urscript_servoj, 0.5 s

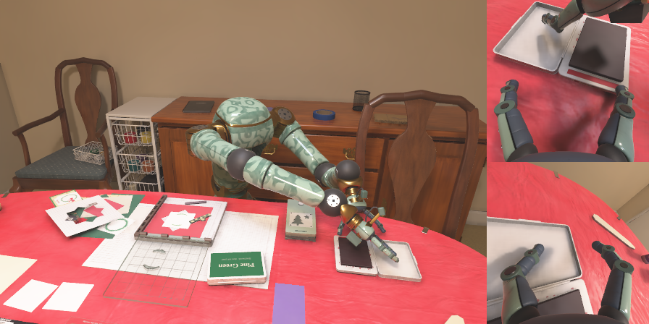R joints 112 10 -118 45 -105 20 -77, 728 -44 39, 86 25 -46, 47 -75 47, 53, tips 0 -32 96, 0 32 97. L joints 69 9 -34 84 -148 72 -80, 615 -2 16, 68 -40 -61, -49 -87 1, 83, tips 0 58 92, 0 -57 92. Torso joints 136. Camera 1035 -657 547, -75 52 -42, 57 82 -1
servoj([1.9601, 0.1690, -2.0591, 0.7798, -1.8397, 0.3430, -1.3426]) # right
rq_move(93) # right
set_thumb([0.000, -0.032, 0.096]) # right
set_index([0.000, 0.032, 0.097]) # right
servoj([1.2073, 0.1574, -0.6005, 1.4671, -2.5912, 1.2638, -1.3964]) # left
rq_move(0) # left
set_thumb([0.000, 0.058, 0.092]) # left
set_index([0.000, -0.057, 0.092]) # left
set_torso([0.136])

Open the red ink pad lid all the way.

servoj([1.9990, 0.1918, -2.0608, 0.8367, -1.8623, 0.3670, -1.3052]) # right
rq_move(0) # right
set_thumb([0.000, -0.051, 0.095]) # right
set_index([0.000, 0.053, 0.095]) # right
servoj([1.2364, 0.2262, -0.5040, 1.6170, -2.5658, 1.3295, -1.3818]) # left
set_index([0.000, -0.058, 0.092]) # left
